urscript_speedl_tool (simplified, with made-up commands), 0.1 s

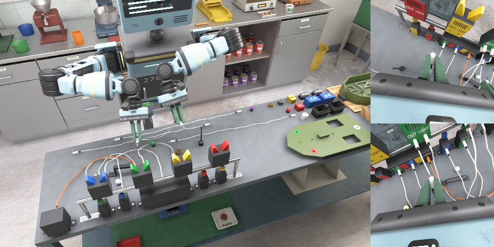R -215 755 711, 7 79 -60, -99 0 -12, 9. L -38 711 760, 28 79 -55, -89 0 -45, 9. Base. Camera 952, -2 69 72, 100 3 0

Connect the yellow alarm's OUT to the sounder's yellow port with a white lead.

right: speedl(in_tool([-0.021, -0.096, 0.212, 0.19, 0.02, -0.25]), a=5)
right: rq_move(255)
left: speedl(in_tool([0.059, -0.025, 0.096, -0.20, 0.00, 0.27]), a=5)
left: rq_move(255)
set_base([0.000, 0.000, 0.00])
